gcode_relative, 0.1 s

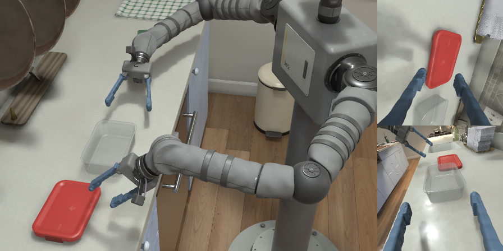R 595 -196 77, 47 81 -34, 87 -50 1, 124. L 757 190 106, 62 -36 -70, 60 -36 72, 60. Camera 862 1173 1171, -25 -72 -65, -94 33 -1

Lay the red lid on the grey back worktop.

T1 G91 G1 X0.0 Y-0.1 Z0.0
T2 G91 G1 X-0.3 Y0.2 Z0.4 A0.2 B0.2 C0.0 S60.0
